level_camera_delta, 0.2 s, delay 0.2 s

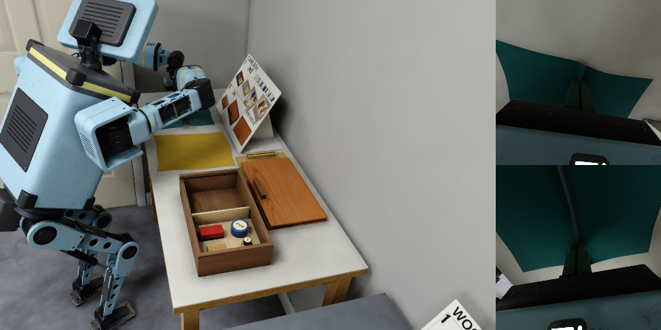R -219 903 1602, -1 100 0, 94 1 33, 2. L -278 903 1776, -1 100 0, 95 1 32, 2. Base. Camera 920, 4 58 82, 100 -7 0

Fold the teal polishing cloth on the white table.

R521452500500500500498 L521451501500500500498 B500500500
